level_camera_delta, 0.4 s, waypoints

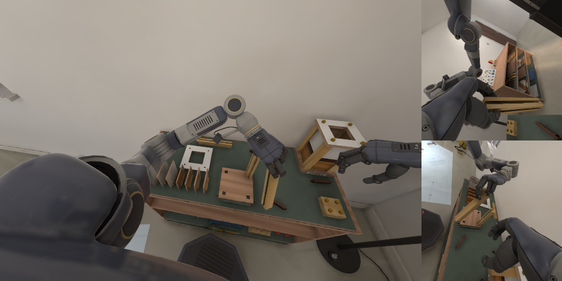R 410 366 186, 0 100 0, -79 0 61, 44, tips 15 17 124, 24 76 125, 6 76 125, -10 40 66, -21 39 59. L 203 410 224, 54 82 -17, -24 35 91, 23, tips 16 -28 124, 24 -65 126, 6 -66 125, -10 -43 56, -22 -42 51. Base. Camera 753, 0 76 65, 100 0 0

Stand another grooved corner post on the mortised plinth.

R500500500t500500500m500500500r500500499l500500500 L479555509534540494485t504475491i498515495m499511496r500500500l501501500 B500500500
